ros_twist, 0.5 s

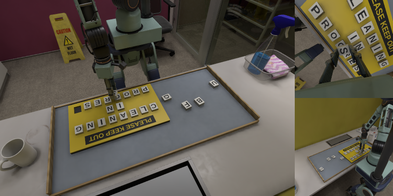R 321 -183 838, 0 1 -100, 95 -31 -1, 41. Base. Camera 904 -190 1400, -64 20 -74, 33 94 -4

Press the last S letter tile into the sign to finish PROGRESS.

twist: {linear: {x: -0.006, y: -0.284, z: -0.005}, angular: {x: 0.00, y: 0.00, z: 0.50}}
gripper: {position: 0.030}
cmd_vel: {linear: {x: 0.000, y: 0.000}, angular: {z: 0.000}}
